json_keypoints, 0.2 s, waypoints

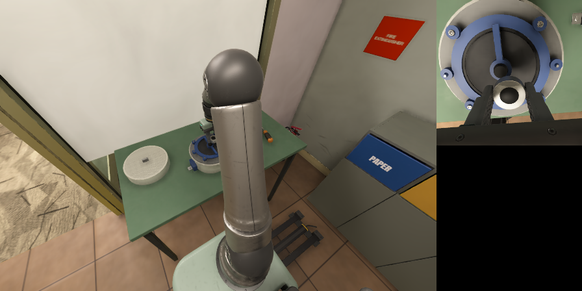R 499 -153 174, -1 -1 -100, -1 -100 1, 41. Base. Camera 1 110 722, 59 -34 -73, -50 -86 0
{"arm": {"points": [499.8, -152.4, 294.2, 499.3, -122.8, 174.0, 498.8, -183.6, 174.4]}, "base": [0.0, 0.0, 0.000]}

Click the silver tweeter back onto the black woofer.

{"arm": {"points": [512.7, -142.2, 277.2, 513.9, -116.6, 157.2, 513.3, -167.4, 157.1]}, "base": [0.0, -0.4, 0.000]}
